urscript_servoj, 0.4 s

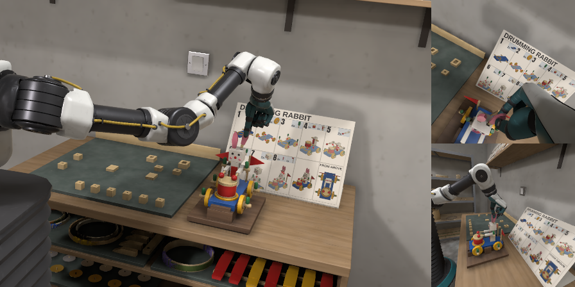R joints 67 42 53 36 -96 -9, 557 -563 251, -11 20 -97, 98 -16 -14, 0, tips 15 39 124, 16 56 126, 6 45 63, -10 43 56, -22 41 51. Torso joints 343. Base. Camera -881 -676 690, 94 13 -32, 17 -98 9
servoj([1.1673, 0.7272, 0.9309, 0.6353, -1.6815, -0.1570])
rq_move(255)
set_thumb([0.015, 0.039, 0.124])
set_index([0.016, 0.056, 0.126])
set_middle([0.006, 0.045, 0.063])
set_ring([-0.010, 0.043, 0.056])
set_little([-0.022, 0.041, 0.051])
set_torso([0.343])
set_base([0.000, 0.000, 0.0000])

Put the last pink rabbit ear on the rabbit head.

servoj([1.1723, 0.7218, 0.9046, 0.6247, -1.6682, -0.1710])
set_thumb([0.017, 0.047, 0.122])
set_index([0.018, 0.047, 0.123])
set_middle([0.006, 0.044, 0.063])
set_ring([-0.010, 0.043, 0.055])
set_little([-0.021, 0.041, 0.051])
set_base([0.000, 0.000, -0.0005])
